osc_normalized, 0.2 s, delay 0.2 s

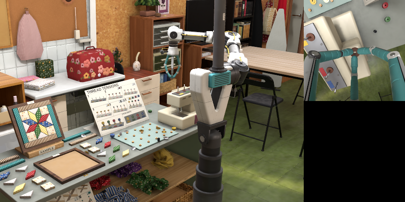R 615 -266 1066, 1 0 -100, 73 -68 0, 10, tips 0 -10 199, 11 8 200, -10 6 200. Base. Camera -1203 1354 1717, 74 -59 -32, -62 -78 1

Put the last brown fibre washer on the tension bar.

[-0.151, -0.229, 0.010, -0.006, 0.003, -0.074, 1.00, 0.000, 0.000, 0.000, 0.000, 0.000, 0.000, 0.000, 0.000, 0.000, 0.000, 0.000, 0.000]
